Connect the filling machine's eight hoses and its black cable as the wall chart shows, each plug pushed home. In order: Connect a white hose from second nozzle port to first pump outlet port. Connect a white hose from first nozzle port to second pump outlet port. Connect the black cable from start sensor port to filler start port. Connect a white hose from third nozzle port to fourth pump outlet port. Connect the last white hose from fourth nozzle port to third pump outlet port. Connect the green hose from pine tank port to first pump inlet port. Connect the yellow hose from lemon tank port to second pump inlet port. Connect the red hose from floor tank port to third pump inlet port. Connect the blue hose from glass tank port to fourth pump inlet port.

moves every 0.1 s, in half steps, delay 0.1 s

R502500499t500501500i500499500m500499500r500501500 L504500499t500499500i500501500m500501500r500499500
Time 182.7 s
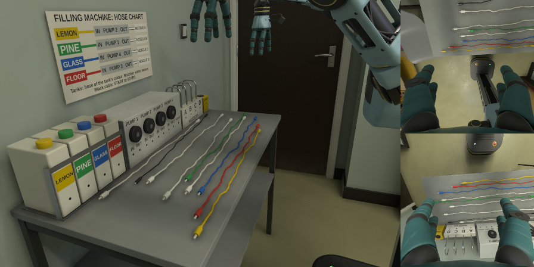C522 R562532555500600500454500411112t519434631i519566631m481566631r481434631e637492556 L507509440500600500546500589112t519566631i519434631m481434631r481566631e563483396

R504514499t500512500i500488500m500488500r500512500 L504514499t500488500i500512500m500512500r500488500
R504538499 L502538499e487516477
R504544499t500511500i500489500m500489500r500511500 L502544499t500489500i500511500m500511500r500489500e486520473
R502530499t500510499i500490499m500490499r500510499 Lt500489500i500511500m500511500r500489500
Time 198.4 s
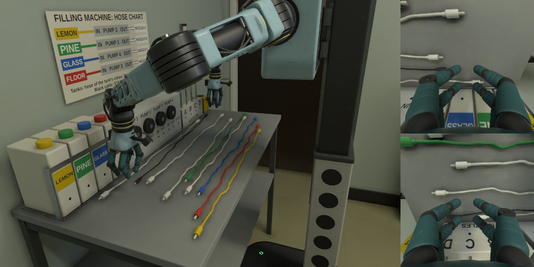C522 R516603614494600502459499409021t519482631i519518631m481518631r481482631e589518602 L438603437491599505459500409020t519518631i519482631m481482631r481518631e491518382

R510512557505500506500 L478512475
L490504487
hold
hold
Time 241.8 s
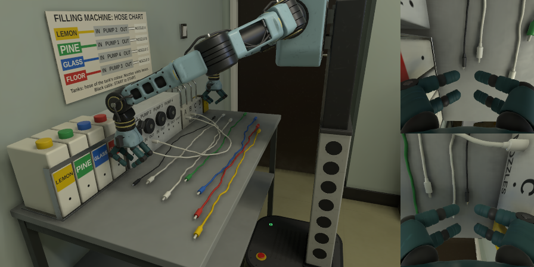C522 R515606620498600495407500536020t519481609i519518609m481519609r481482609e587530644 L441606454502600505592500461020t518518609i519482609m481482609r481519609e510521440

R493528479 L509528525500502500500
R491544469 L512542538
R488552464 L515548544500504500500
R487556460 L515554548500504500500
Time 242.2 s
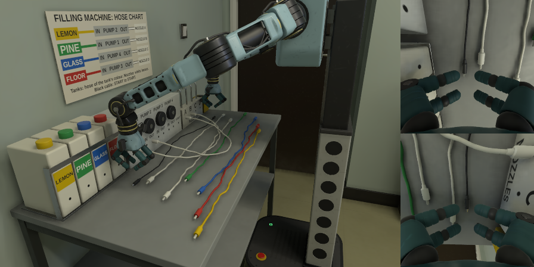C522 R513613616499600495407500536020t519481609i519518609m481519609r481482609e583533640 L443613459502600505592500460020t518518609i519482609m481482609r481519609e509524443

R487556460 L516554546500504500500
R490554467 L513554536
R495552478 L509552526501502502500
R500544489 L506544515
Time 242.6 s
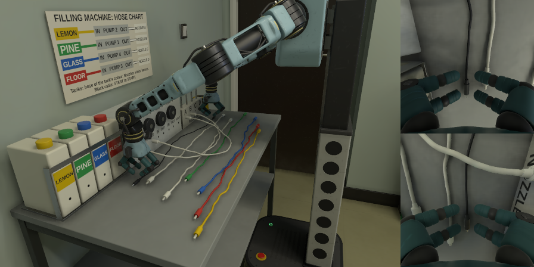C522 R511623610499600495407501536020t519481609i519518609m481519609r481482609e579538634 L444622465503600505591499458020t518518609i519482609m481482609r481519609e508529448

R500532496 L506534508
R502518499 L505518502
R503508501
Lr500501502
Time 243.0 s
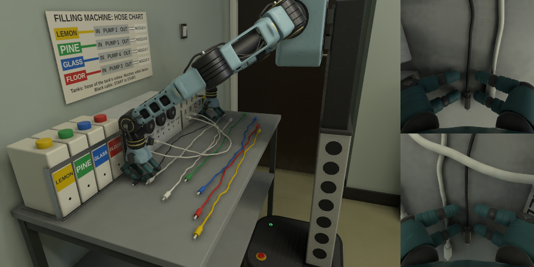C522 R511627609498600495407500536020t519481609i519518609m481519609r481482609e578540632 L445627466502600505591500458020t518518609i519482609m481482609r481518607e508532451

hold
Lr500502503
hold
Rm500500501r500499501 L503502501r500503504
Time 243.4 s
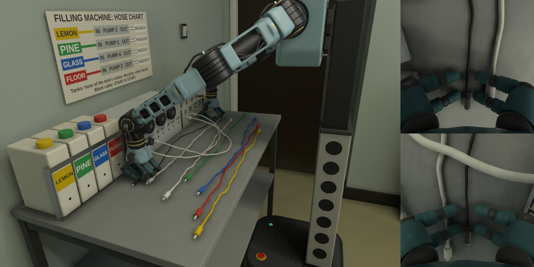C522 R511627609498600495407500536020t519481609i519518609m481519609r481482609e579540632 L445627466503600505591500458020t518518609i519482609m481482609r481517607e508532451

Rt500505500i500495500m500495500r500504500 Lt500495500i500505500m500505500r500497502
R503504501 L503504501
R503506503t500505500m500495500r500505500 Lt500495500m500505500r500497501
Rt500505500i500495500m500495500r500504500 L502504499t500495500i500505500m500505500r500497502
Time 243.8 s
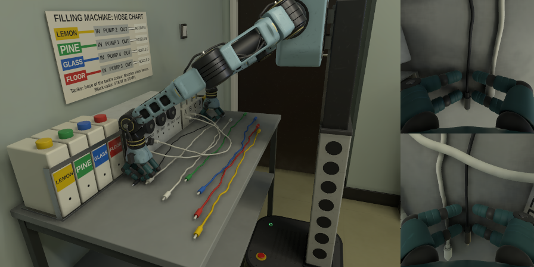C522 R511627610498600496407500536012t519486609i519514609m481514608r481485608e579540632 L445627466503600505591500458011t519514609i519486609m481486609r481513607e508532452

Rt500505500i500495500m500496501r500504501 L502504499t500495500i500505500m500505500r500497502
Rt500505500m500496501r500504501 Lt500495500i500505500m500505500r500497502
Rt500505500i500495500m500496501r500504501 Lt500495500i500505500m500505500r500497502
Rt500505500i500495500m500501501r500499501 Lt500495500i500505500m500499500r500502501
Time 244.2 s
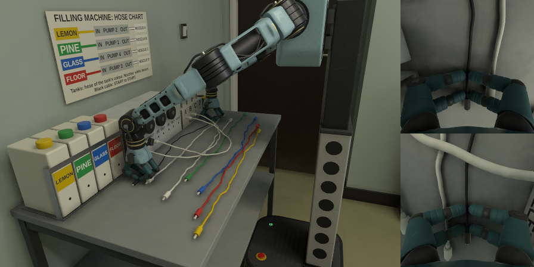C522 R511627610498600496407500536002t519491609i519510609m481510608r481489608e579540632 L445627466502600505591500458002t519508609i519490609m481490609r481510608e508532452

Rt500505500i500495500r500498501 Li500505500r500502501
Rt500505500i500495500 Lt500498498i500504497m500505497r500496498
Rt500506499i500494499 Lt500493493i500511490m500513491r500487492
Rt500502498i500497498m500499500r500501500 Lt500488488i500518481m500520483r500481485
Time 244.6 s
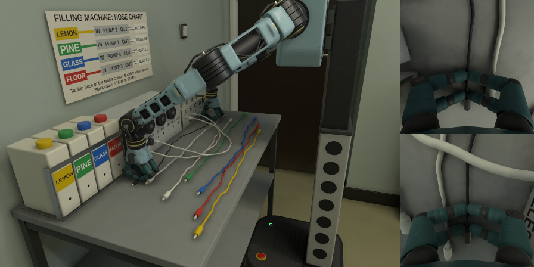C522 R511627610498600496407500536000t519494610i519507610m481511608r481488608e579540632 L445627466502600505591500458000t519506609i519493609m481490608r481510607e508532452

Rt500508492i500487489m500488492r500512492 Lt500486486i500520478m500521479r500480481
Rt500514486i500480479m500481483r500520483 Lt500488490i500518483m500518484r500483485
Rt500516483i500477474m500479479r500521479 Li500518482m500518483r500482484
Rt500516484i500478476m500481481r500520481 Lt500488490m500518483
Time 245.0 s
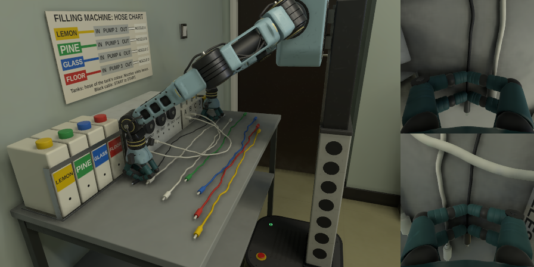C522 R511627610498600495407500536000t519495609i519507609m481507606r481493606e579540632 L445627466502600505591500458000t519504607i519495607m481493606r481507606e508532452

Rt500515485m500483484r500517484 Lt500488489i500518481m500519482r500482483
Rm500482483 Li500519481r500481483
Rt500516484r500518483 Li500519480m500519481r500481482
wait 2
R507478501496498502500 L507478497502500499500
R514452502495498502500 L515452495504500498500
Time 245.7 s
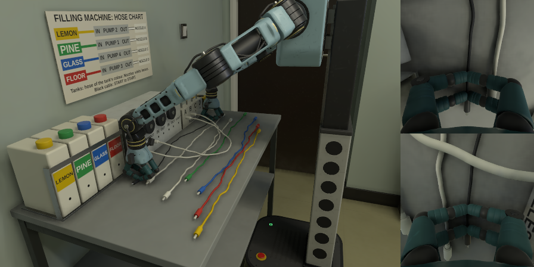C522 R511627610498600496407500536000t519495609i519506609m481507606r481493606e578540632 L445627466502600505591500458000t519504607i519495607m481493607r481507606e508532452

R534430503493496503500i500478476e538466547 L540430496507500497500t500487488m500520480r500481481
R559426505493496503500 L568424496507500497500
R581436506494494501500 L595432498507502495500
R592448510494492501500 L609446500507502495500
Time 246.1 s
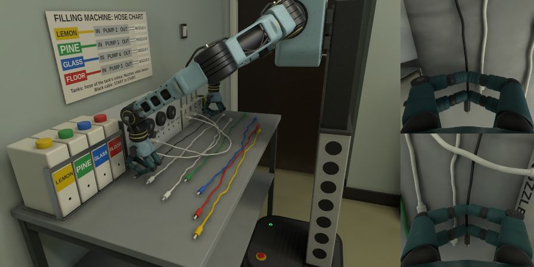C522 R517616610496600492406499534000t519495609i519506609m481507607r481493606e588534642 L451617466503600508591501458000t519504607i519495607m481494608r481507607e514523435

R596462510496492500500 L614458500505504496500r500480479
R597470512496492500500 L616468501505504496500
R599476511495492498500 L616474501505504496500
R601480510495490498500 L618478500505504496500
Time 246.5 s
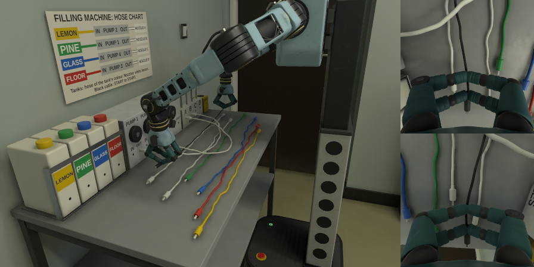C522 R533610612496599490405499530000t519495609i519506609m481507607r481493607e603529649 L470610466504599510590501456000t519504607i519495607m481494608r481507608e524514423

R603484510496490500500 L621482502505504496500
R601486512496490500500m500482481 L621484502503504497500
R601488512497492499500 L621486502503504497500
R601490512497492499500 L621488502503506497500
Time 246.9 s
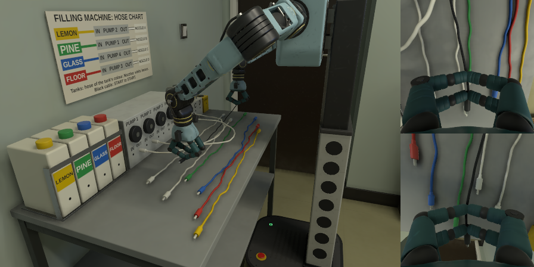C522 R550607614496599487403499524000t519495609i519506609m481507607r481493607e617521652 L490607466505599512589501454000t519504607i519495607m481494608r481507608e533506417

R601492510497492499500 L621490502503506497500e547460477
R599492511496490500500 L619490502503506497500e548464479
R589492509 L608492503503504497500
R576494508497494499500 L590492502
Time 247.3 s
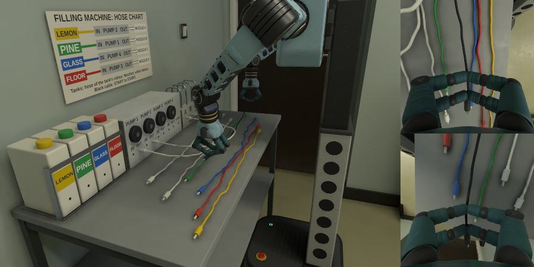C522 R566605616496599486402499519000t519495609i519506609m481507607r481493607e630512651 L510605467506599513587501451000t519504607i519495607m481494608r481507608e541499413

R548496505 L559496500
L529498501
R507500501499498498500
L503500501502502499500
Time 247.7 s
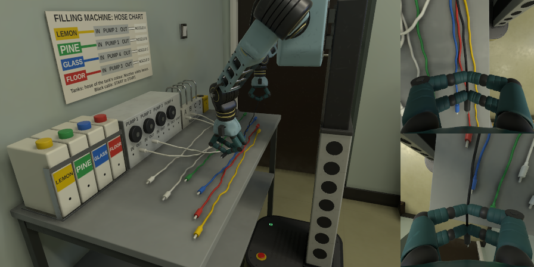C522 R574604616497599485402500518000t519495609i519506609m481507607r481493607e634508650 L520605467507599513587500451000t519504607i519495607m481494608r481507608e543497412

hold
L502500499
hold
hold
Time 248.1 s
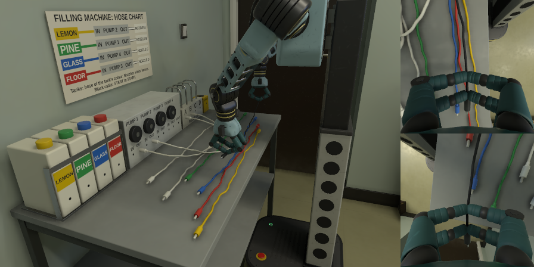C522 R574605616498599485401500517000t519495609i519506609m481507607r481493607e634508650 L520605467508599514587500450000t519504607i519495607m481494608r481507608e543497412

hold
hold
hold
R484490507500498500500 L479490511500504500500
